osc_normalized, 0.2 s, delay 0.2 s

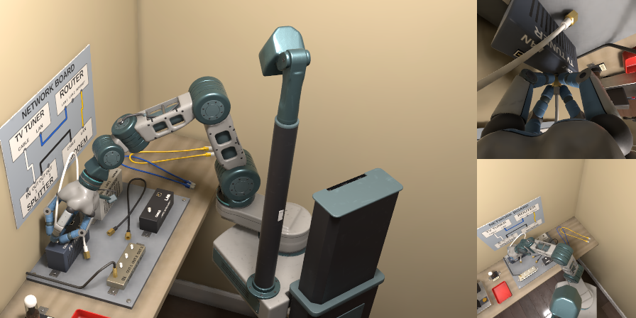R 304 575 117, -1 59 -80, -72 56 42, 17, tips 0 -18 158, 18 0 158, 0 18 158, -17 0 158. Base. Camera -910 912 1312, 64 -47 -61, -55 -83 7

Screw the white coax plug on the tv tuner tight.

[-0.004, 0.000, -0.005, 0.002, -0.006, -0.548, 0.99, 0.000, 0.024, -0.016, -0.039, 0.000, -0.023, 0.000, -0.039, -0.023, 0.037, 0.000, -0.023, 0.000, 0.000, 0.000]
